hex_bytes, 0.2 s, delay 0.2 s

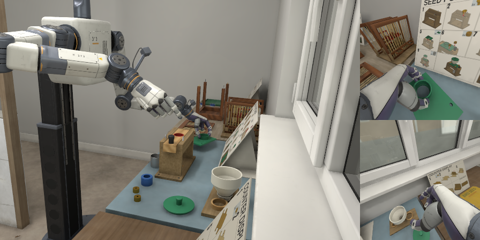R -12 231 880, 61 71 35, 49 0 -87, 40, tips 15 9 124, 15 85 125, 6 44 74, -10 40 66, -22 39 59. L 158 516 1511, 25 88 -40, -85 0 -53, 49, tips 15 -12 124, 24 -75 125, 6 -76 126, -10 -41 58, -21 -40 53. Base. Camera 585, 1 28 96, 100 -5 0

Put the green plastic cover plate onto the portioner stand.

8008008008008008009658008008008008008008008008008008008008008008007D37885DC8968046F8A4D80A7F17FF8008008008008008007F47F77EF7FE7FA7F4800800800
